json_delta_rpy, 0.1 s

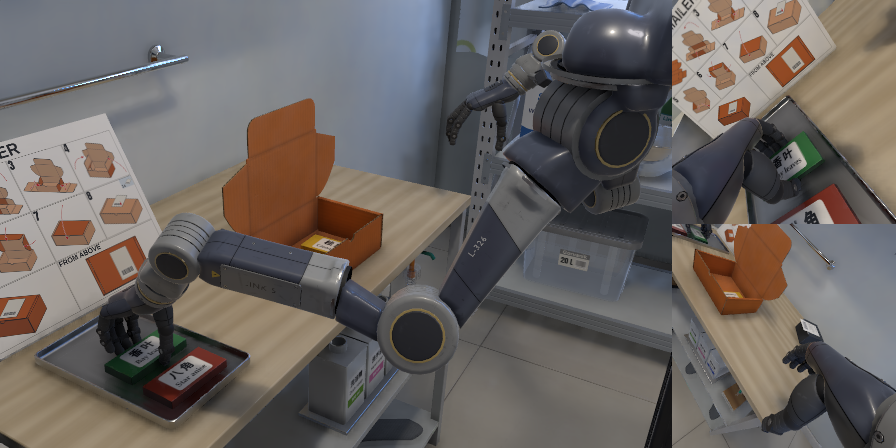R 393 -375 920, 9 4 -100, 90 43 10, 85, tips 15 -3 124, 21 96 125, 4 97 125, -13 97 122, -27 96 107. L 606 402 781, 0 0 -100, -100 10 0, 50, tips 16 -15 124, 21 -80 125, 4 -79 125, -13 -78 122, -27 -77 110. Base. Camera -22 970 1372, 44 -79 -43, -87 -50 2

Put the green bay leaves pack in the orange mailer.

{"left": {"grip": 0.36, "thumb": {"thumb_x": -0.4, "thumb_y": -1.6, "thumb_z": -0.1}, "index": {"index_x": 0.1, "index_y": 2.2, "index_z": -1.0}, "middle": {"middle_x": -0.3, "middle_y": 2.3, "middle_z": -0.3}, "little": {"little_x": 0.1, "little_y": 1.7, "little_z": 0.0}}}
